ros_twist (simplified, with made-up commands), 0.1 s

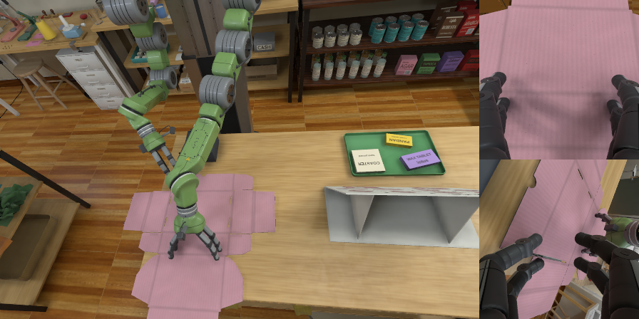R 509 -89 92, 60 45 -66, 53 39 75, 40, tips 18 -28 147, 18 28 147, -18 28 147, -18 -29 147. L 780 20 25, 59 0 -81, 0 -100 0, 126, tips 19 74 146, 18 -74 147, -18 -76 146, -18 75 146. Base. Camera 956 289 829, -54 -15 -83, -5 99 -14

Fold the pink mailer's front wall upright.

right_twist: {linear: {x: 0.000, y: 0.015, z: 0.004}, angular: {x: 0.01, y: 0.02, z: -0.07}}
right_gripper: {position: 0.040}
right_thumb: {thumb_x: 0.000, thumb_y: 0.000, thumb_z: 0.000}
right_index: {index_x: 0.000, index_y: 0.000, index_z: 0.000}
right_middle: {middle_x: 0.000, middle_y: 0.000, middle_z: 0.000}
right_ring: {ring_x: 0.000, ring_y: 0.000, ring_z: 0.000}
left_twist: {linear: {x: 0.000, y: 0.000, z: 0.000}, angular: {x: 0.00, y: 0.00, z: 0.00}}
left_gripper: {position: 0.126}
left_thumb: {thumb_x: 0.000, thumb_y: 0.000, thumb_z: 0.000}
left_index: {index_x: 0.000, index_y: 0.000, index_z: 0.000}
left_middle: {middle_x: 0.000, middle_y: 0.014, middle_z: 0.005}
left_ring: {ring_x: 0.000, ring_y: 0.000, ring_z: 0.000}
cmd_vel: {linear: {x: 0.000, y: 0.000}, angular: {z: 0.00}}
